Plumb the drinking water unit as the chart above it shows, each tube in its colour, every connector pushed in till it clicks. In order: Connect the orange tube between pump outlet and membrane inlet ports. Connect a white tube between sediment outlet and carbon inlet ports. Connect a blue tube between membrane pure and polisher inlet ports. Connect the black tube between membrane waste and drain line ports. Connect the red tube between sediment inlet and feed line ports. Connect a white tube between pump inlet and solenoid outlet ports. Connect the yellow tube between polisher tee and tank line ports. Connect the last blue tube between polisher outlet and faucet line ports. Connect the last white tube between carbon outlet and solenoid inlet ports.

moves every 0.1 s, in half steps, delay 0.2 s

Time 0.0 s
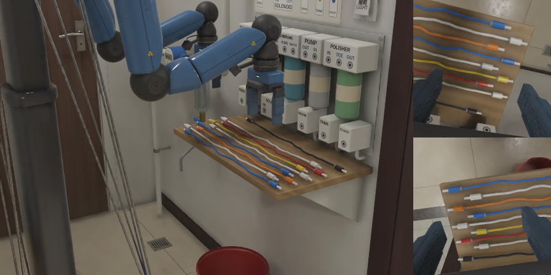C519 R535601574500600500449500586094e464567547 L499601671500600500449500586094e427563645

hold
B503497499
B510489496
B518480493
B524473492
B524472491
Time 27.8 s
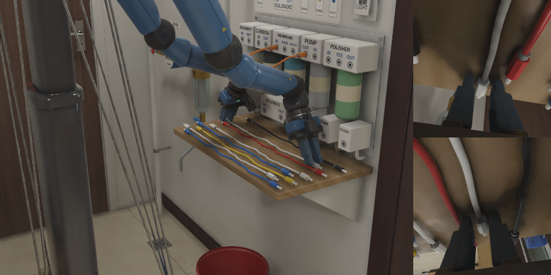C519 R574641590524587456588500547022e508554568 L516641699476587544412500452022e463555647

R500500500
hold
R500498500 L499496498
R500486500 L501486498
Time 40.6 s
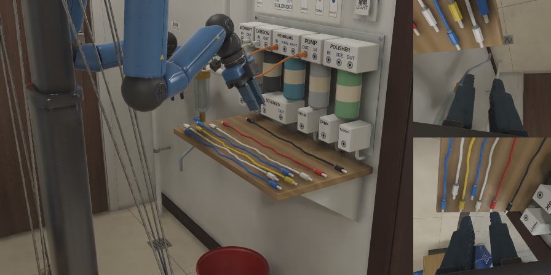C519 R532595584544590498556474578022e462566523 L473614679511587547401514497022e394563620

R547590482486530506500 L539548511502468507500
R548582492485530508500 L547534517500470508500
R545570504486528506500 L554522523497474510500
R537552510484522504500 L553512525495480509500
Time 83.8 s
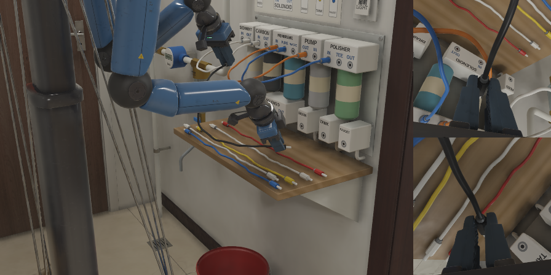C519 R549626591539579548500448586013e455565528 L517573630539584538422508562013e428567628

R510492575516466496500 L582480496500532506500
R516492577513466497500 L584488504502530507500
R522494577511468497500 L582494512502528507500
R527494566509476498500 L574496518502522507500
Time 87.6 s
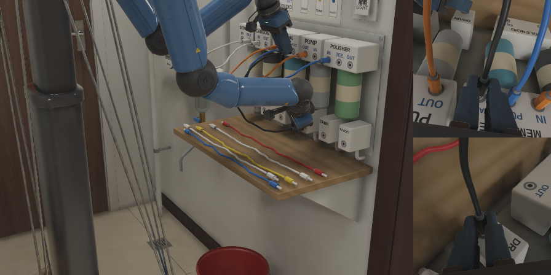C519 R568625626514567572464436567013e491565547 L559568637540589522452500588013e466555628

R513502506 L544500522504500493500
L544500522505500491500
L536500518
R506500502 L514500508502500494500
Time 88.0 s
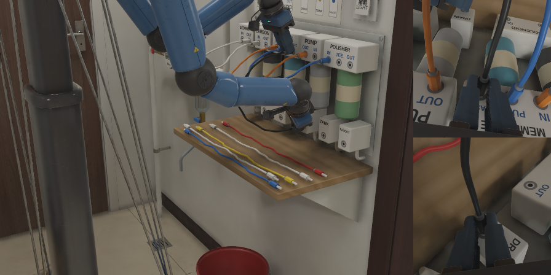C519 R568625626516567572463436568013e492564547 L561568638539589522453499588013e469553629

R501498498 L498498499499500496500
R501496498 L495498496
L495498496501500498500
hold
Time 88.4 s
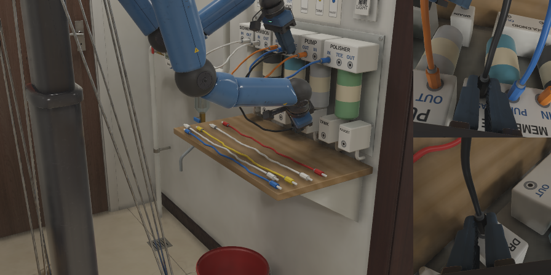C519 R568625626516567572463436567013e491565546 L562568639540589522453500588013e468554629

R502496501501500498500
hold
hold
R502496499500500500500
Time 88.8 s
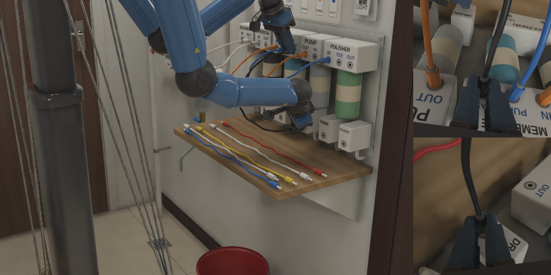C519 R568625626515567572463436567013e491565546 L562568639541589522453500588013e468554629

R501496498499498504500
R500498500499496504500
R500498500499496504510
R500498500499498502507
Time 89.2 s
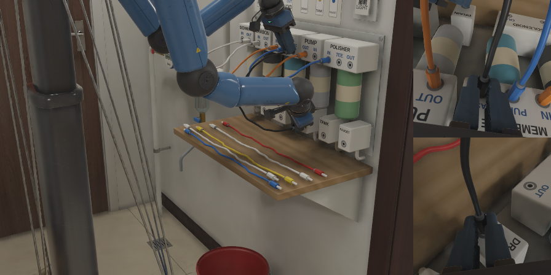C519 R568625625513568572463436567013e491565547 L562568639541589522453500588013e467554629

hold
L495498496
hold
hold
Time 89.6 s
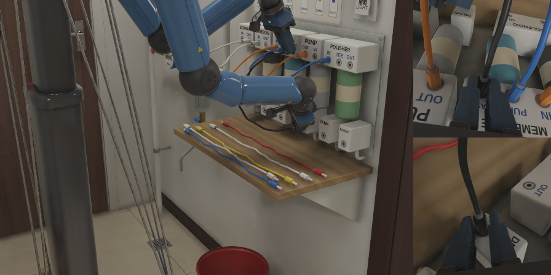C519 R568624626512568572463436567020e493564547 L562568639541589522453500588013e467554629

hold
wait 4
R496498499
hold
hold
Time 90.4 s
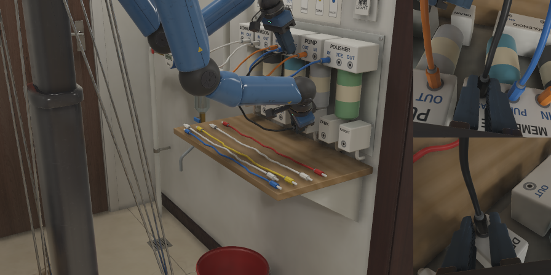C519 R568625626511569572463436567020e493564547 L562568639541589522453500588013e467554629

hold
R497498497501502498500
R495496495504504495500
R495496496504506495500
R497496497504506495500
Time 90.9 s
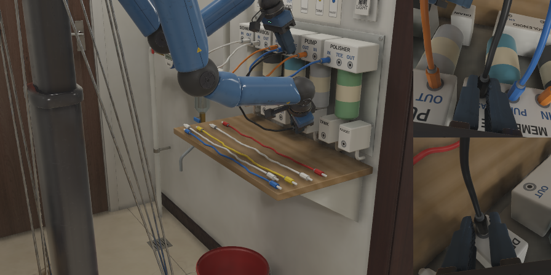C519 R567625625513568572463436567020e492565547 L562568639541589522453500588013e467554629

R497498497501504496500
R498498499501502498500
hold
R498500499500500500480
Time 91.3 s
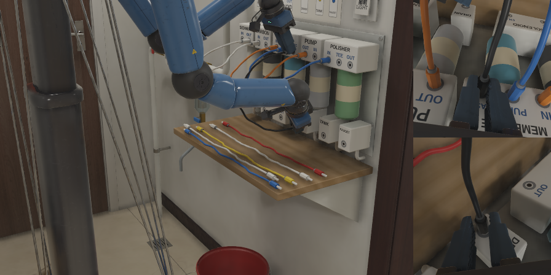C519 R567624625518566573464436568020e488565545 L562568639541589522453500588013e467554629

hold
hold
hold
hold
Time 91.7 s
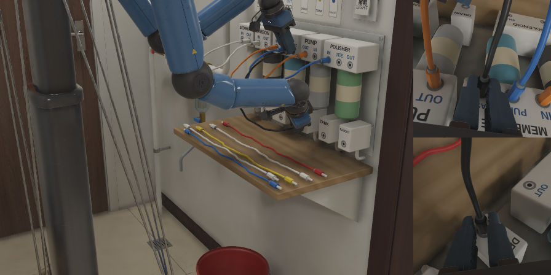C519 R567625625518566573464436568014e488565545 L562568639541589522453500588013e467554629

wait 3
R509498507 L500500500499500502500
R520500512502500501500 L506500502
R523502513513502506500 L508502502
R527502514521502508500 L510502503
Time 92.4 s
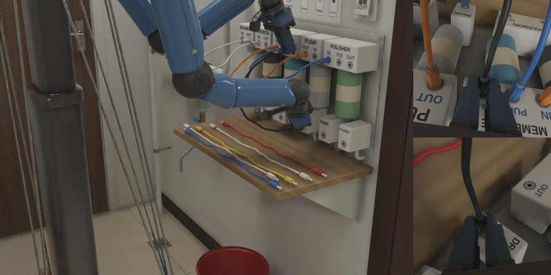C519 R567625625517567573464436567013e489565545 L562568639540589522453500588013e468554629

R527498514505504497500
R527492514483508485500
R529490516477508479500
R529486516481506478500
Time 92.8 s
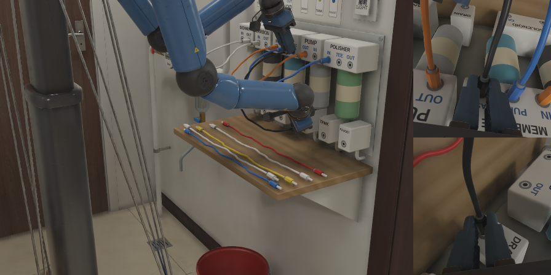C519 R567625625514564575465432565013e492565546 L562568639540589522453499588013e468553629

R529490516501504490500
R531494517522502502500
R531496515531502509500
R531496515526504509500
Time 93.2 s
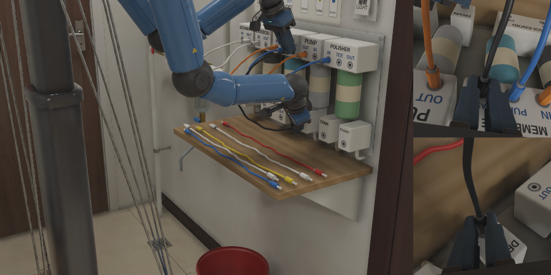C519 R567625625518570569463440571013e490565547 L562568639540589522453499588013e469553629

R531494517507506498500
R531492517486506484500
R531492517477506477500
R531490517481506480500
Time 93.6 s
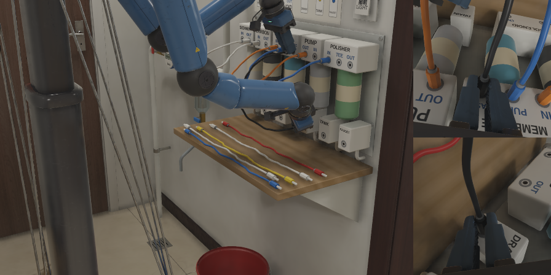C519 R568625625514564575466432565013e493564547 L562568639540589522453499588013e469553629

R531492517500504492500
R531492517520502501500
R535492518521504500500
L511504505
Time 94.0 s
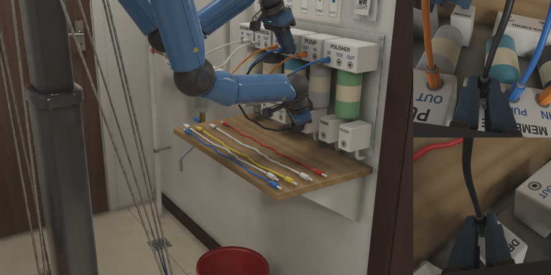C519 R568625625518570569463440571013e491565547 L562568639540589522453499588013e469553629

hold
R533492517504506493500 L509504505
R516494509503504497500 L506502502
R500496500501502498500 L500500500
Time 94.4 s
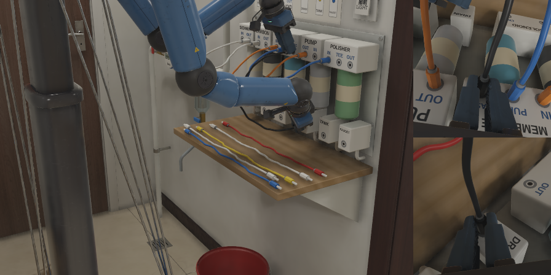C519 R568625625516567572464436568013e492565547 L562568639540589522453499588013e469553629

R497496497 L498500499498500501500
hold
L500500500
hold
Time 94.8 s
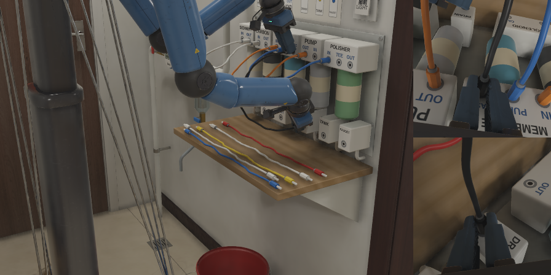C519 R568625625516567572464436568013e490565546 L562568639539589521453500588013e468554629

hold
hold
R497498497502500501510 L498500499500500500510
R497498497502500501509 L498500499500500500509
hold
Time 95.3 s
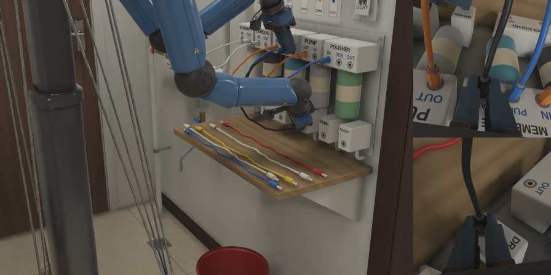C519 R568625625517567572464436568013e490565546 L562568639539589521453500588013e468553629

hold
hold
hold
R498492491 L494488498501500498500
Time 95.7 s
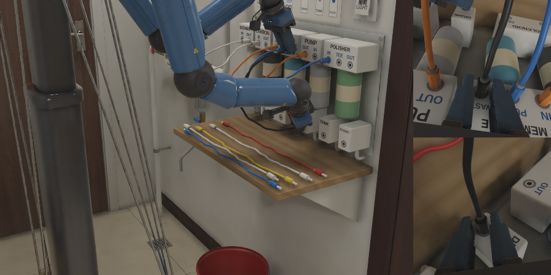C519 R568624625517567573464435567022e490565546 L562568639539589521453500588022e468554629

R497478474498502499500 L485470494501498498500
R492470452496510501500 L465458492499494496500
R486468430493520504500 L442454492499486489500
R480476416490528506500 L422466495500478485500
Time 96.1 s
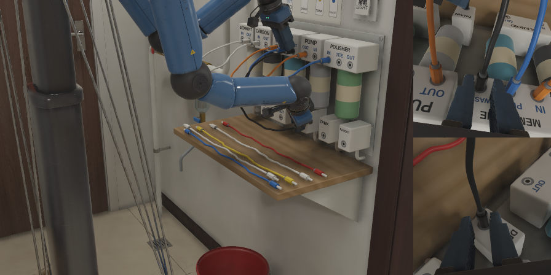C519 R568621621518567572465436569022e488566544 L559564638540589522452501587022e468554628

R475492412488534505500 L413488501499472487500
R470506413486534505500 L407512505499470489500
R467516410484534504500 L407528507500468492500
R467522410484534506500 L406540509502466494500
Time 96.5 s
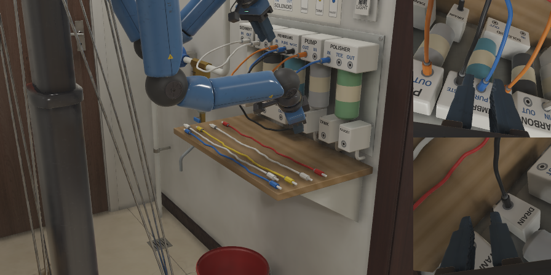C519 R563618603530573561484441579022e474567537 L542559637544585528438507578022e457559627

R465524409484534506500 L404548509501466496500
R464524411482532503500 L404554509501466496500
R464524413482532503500 L406558509501464498500
R466526420484534506500 L410564510500464500500
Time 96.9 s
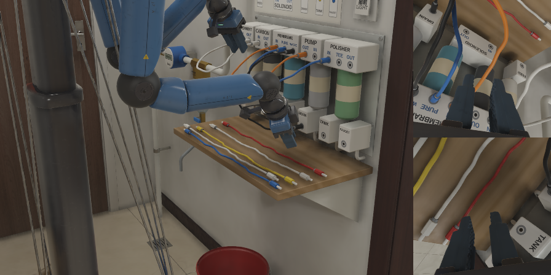C519 R555622583540581543507451587022e459566531 L521568639540583539421510560022e437566628

R469524425484534506500 L416568512500464500500
R473522432482532505500 L422572514499464502500
R479520440481532507500 L429574516498462501500
R484518452481532507500 L439576516497462503500
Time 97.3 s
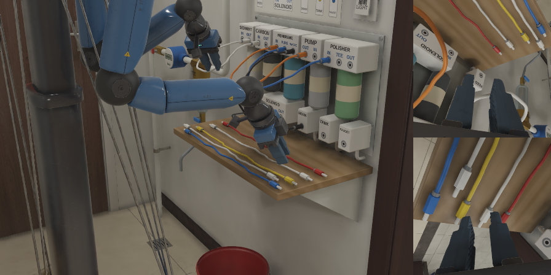C519 R547628566544587522531462587022e448564528 L502582642529582549407511536022e417567631

R488514461482532505500 L448578517496464505500
R492510469484532506500 L455578519496464505500
R497508474484532506500 L465578521496464505500
R499506481482532503500 L475576522496464505500
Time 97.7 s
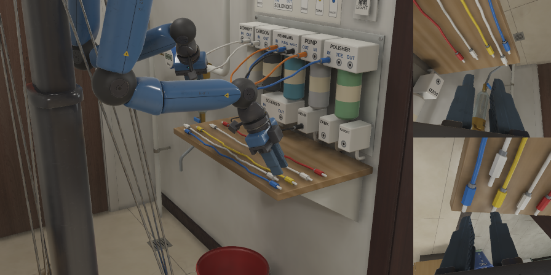C519 R544631556543590499553475581022e446563526 L489599645512584553401509509022e407566634

R500502485482532503500 L485574525495464505500
R502502486482532505500 L493572527495464505500
R503502488484534506500 L499568527496464505500
R506502493484532506500 L510564530497466503500
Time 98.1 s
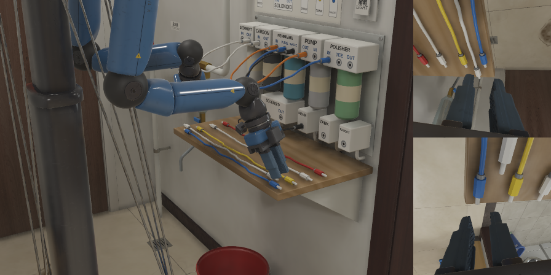C519 R544632551537590478572487568022e453564526 L484616651494586551402505481022e408566633

R515502498484530506500 L524560534497468503500
R534502512486526505500 L543546539497474503500
R560500529491516502500 L566524545498486501500
R580498541 L584510548498494499500
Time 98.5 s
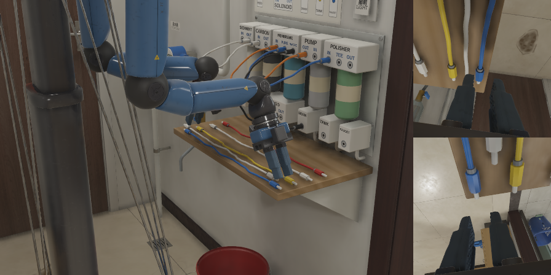C519 R546633550527588461585497552022e463567531 L486629657480586547409501459022e419567631

R591498548499502502500 L594502551
R589500552 L591498552
R582498556 L583498554
R561498558 L563498557
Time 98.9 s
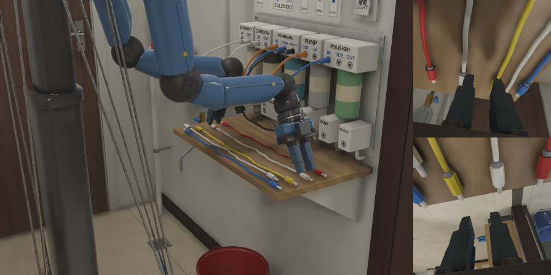C519 R562633558523586455589500546022e482567542 L503633667476587544412500452022e440565633

R533498561 L533498559
R508498554 L508498552
R493498540 L494498538
R490498522 L490498522
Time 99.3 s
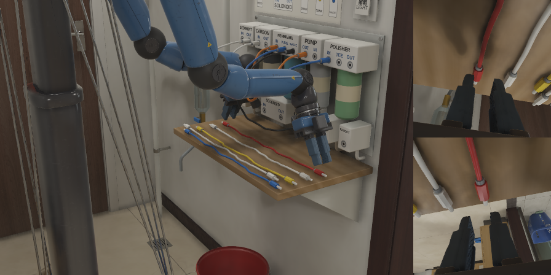C519 R576633572523587455589500546022e498562554 L517633681476587544412500452022e456560638

hold
R498500499
hold
hold
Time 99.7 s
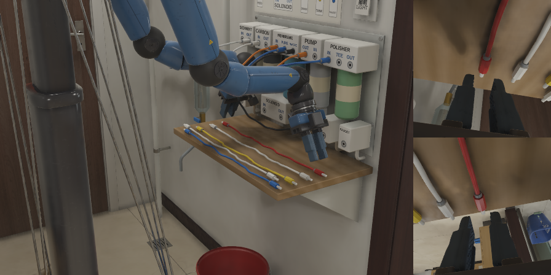C519 R574632577523587455589500546022e499561556 L516632686476587544412500452022e456560640

hold
hold
R500498500
R502500501
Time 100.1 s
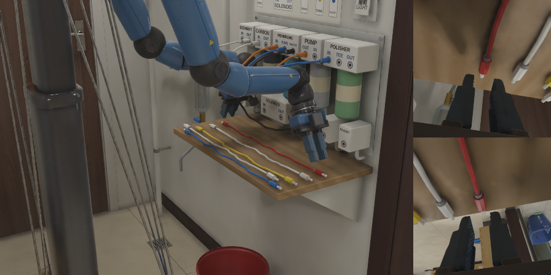C519 R574633576523587456589500546022e499561556 L516632685476587544412500452022e455560640

R502500501
hold
hold
R498510499 L498510499
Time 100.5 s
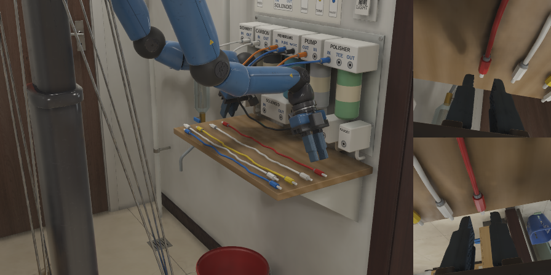C519 R574633576523587456589500546022e499561556 L516632685476587544412500452022e455560640

R498522499 L498522499
R499532502 L500532500
R499534502500498500500 L499534502
R500528500 L499528502
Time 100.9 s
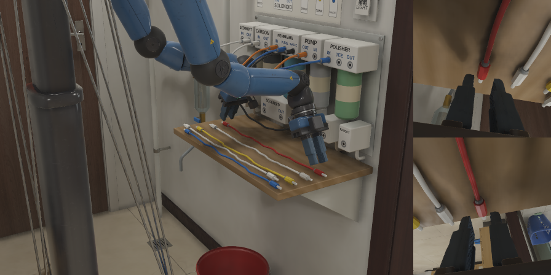C519 R574636576523587456589500546022e500561557 L516636685476587544412500452022e456559640

R500518500 L500518500
hold
hold
R498500499500500500478 L500498500500500500478
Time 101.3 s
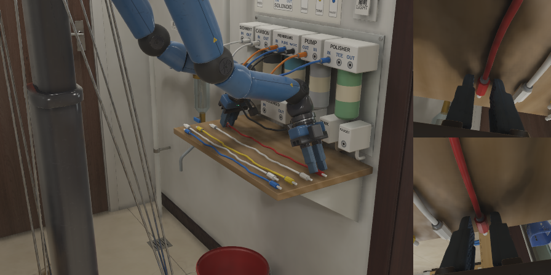C519 R574641577523587456589500546022e501560558 L516641686476587544412500452022e459558641

L500500500
hold
hold
R500498500
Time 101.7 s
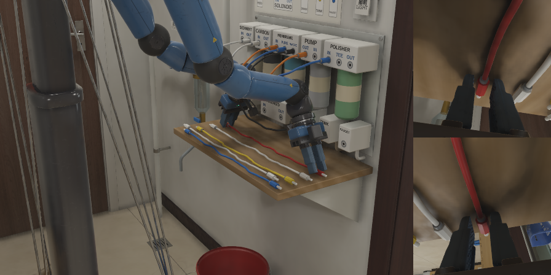C519 R574641576523587456589500546022e501560558 L516641685476587544412500452022e459558641

hold
R500496500 L500496500
R500484500 L500482500
R502468494 L502468494
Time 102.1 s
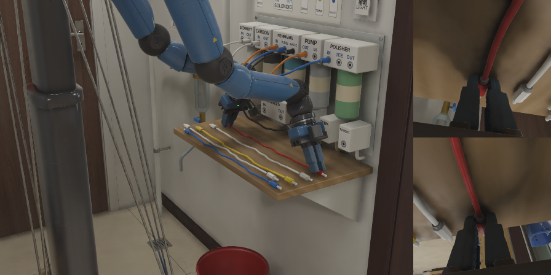C519 R574641577523587456589500546013e501560558 L516641686476587544412500452013e459558641

R511458474 L511458474
R517456455 L515456454
R489466441 L489466441
R454480435 L453480437
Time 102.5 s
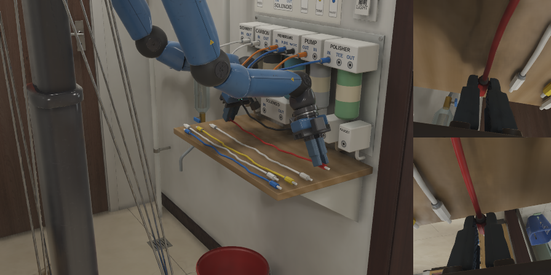C519 R576634573523587456589500546013e499561556 L518634682477587544412500453013e457559640

R426490438 L423492441
R411496446 L409498448
R406498451 L404500451
R411500453 L409500454
